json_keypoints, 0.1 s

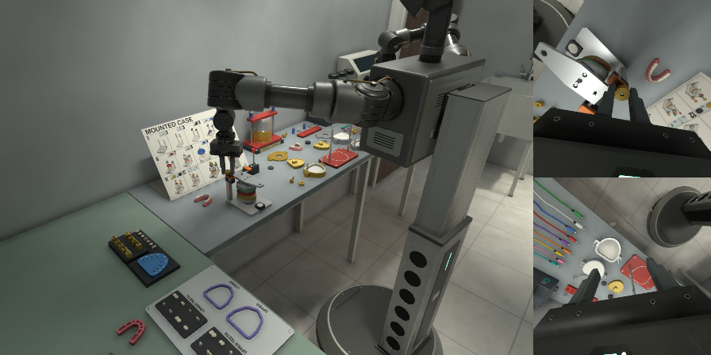R 435 -368 251, 0 0 -100, -85 53 0, 81. L 502 446 140, 0 0 -100, 78 62 0, 24. Base. Camera -459 1040 755, 67 -55 -50, -63 -78 0
{"right": {"points": [434.9, -368.0, 371.0, 477.8, -394.8, 251.0, 392.4, -340.9, 251.0]}, "left": {"points": [502.7, 446.3, 260.4, 519.5, 459.6, 140.3, 485.2, 432.2, 140.5]}, "base": [0.0, 0.0, 0.000]}

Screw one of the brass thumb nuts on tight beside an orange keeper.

{"right": {"points": [434.5, -367.9, 371.0, 477.4, -394.7, 251.1, 392.1, -340.8, 251.0]}, "left": {"points": [502.4, 446.8, 261.3, 511.9, 448.0, 141.2, 491.9, 445.3, 141.3]}}
